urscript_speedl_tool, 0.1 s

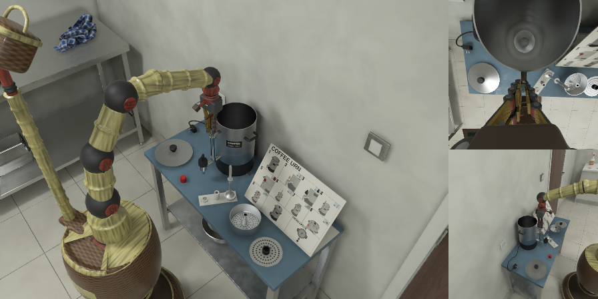R -55 1242 1326, 0 100 0, 70 -1 -71, 8. Base. Camera 1557, 0 72 69, 100 0 0

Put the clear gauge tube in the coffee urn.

speedl(in_tool([0.000, 0.000, 0.000, 0.00, 0.00, 0.00]), a=5)
rq_move(206)
set_base([0.000, 0.000, 0.00])
